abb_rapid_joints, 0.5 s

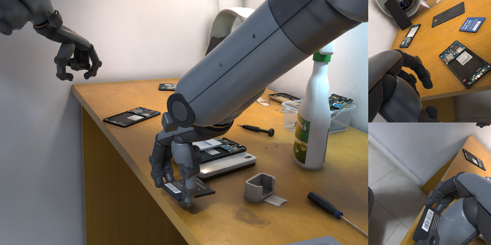R joints 0 84 -73 132 8 -14 19, 249 -181 37, 0 0 -100, 39 92 0, 55, tips 16 11 124, 27 83 125, 6 83 125, -13 42 57. L joints 8 80 -57 127 5 -44 78, 441 258 102, 0 0 -100, -100 9 0, 14, tips 17 -25 108, 26 -68 109, 6 -44 75, -13 -41 67. Torso joints 722. Base. Camera -295 -581 377, 77 55 -32, 59 -81 4
T_ROB_R: MoveAbsJ [0.5,83.9,-72.6,131.8,8.4,-14.1,18.8], vmax, fine, tool0;
T_ROB_R: g_MoveTo 55.2;
T_ROB_R: Set_thumb [16.2,11.0,123.7];
T_ROB_R: Set_index [26.8,82.5,124.6];
T_ROB_R: Set_middle [5.6,82.9,124.7];
T_ROB_R: Set_ring [-13.5,41.9,57.0];
T_ROB_L: MoveAbsJ [8.1,79.9,-56.6,126.6,5.4,-43.9,78.5], vmax, fine, tool0;
T_ROB_L: g_MoveTo 14.1;
T_ROB_L: Set_thumb [17.2,-25.1,107.6];
T_ROB_L: Set_index [25.8,-67.6,109.2];
T_ROB_L: Set_middle [5.6,-43.8,74.8];
T_ROB_L: Set_ring [-13.1,-40.5,66.9];
Set_torso [722.3];
Set_base [0.0,0.0,0.0];

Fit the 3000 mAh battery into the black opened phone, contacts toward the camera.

T_ROB_R: MoveAbsJ [5.0,85.7,-74.8,131.8,12.4,-12.9,17.6], vmax, fine, tool0;
T_ROB_R: g_MoveTo 40.2;
T_ROB_R: Set_thumb [16.9,24.1,122.7];
T_ROB_R: Set_index [26.8,75.8,124.1];
T_ROB_R: Set_middle [5.6,75.7,123.7];
T_ROB_R: Set_ring [-13.3,41.2,57.7];
T_ROB_L: MoveAbsJ [8.2,79.9,-56.6,126.6,5.5,-43.9,78.4], vmax, fine, tool0;
T_ROB_L: Set_thumb [16.6,-24.6,107.4];
T_ROB_L: Set_index [25.9,-67.6,109.3];
T_ROB_L: Set_middle [5.6,-43.8,74.9];
T_ROB_L: Set_ring [-13.2,-40.3,66.3];
